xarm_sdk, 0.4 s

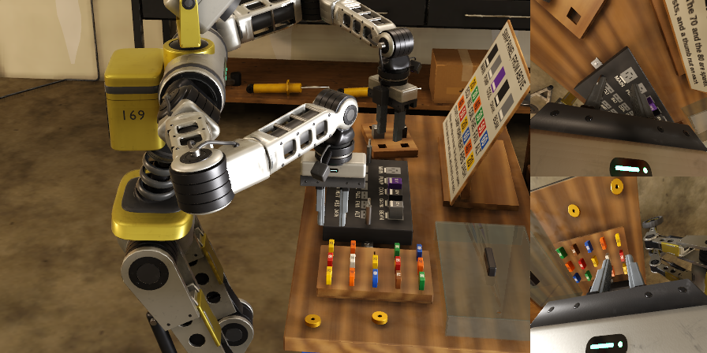R 304 -328 148, 0 0 -100, -99 13 0, 26. L 474 103 120, 0 0 -100, 55 -84 0, 43. Base. Camera 160 -1653 913, 2 89 -46, 100 -2 0
right.set_servo_cartesian([303.7, -327.7, 148.3, -179.8, -0.1, -97.4])
right.set_gripper_position(202)
left.set_servo_cartesian([474.0, 103.3, 120.4, 180.0, 0.2, 33.2])
left.set_gripper_position(330)
base.move(0.0, 0.0, 0.0)

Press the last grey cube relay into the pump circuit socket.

right.set_servo_cartesian([303.5, -327.7, 148.2, -179.8, -0.2, -97.4])
left.set_servo_cartesian([478.1, 210.9, 119.9, 180.2, 0.0, 65.8])
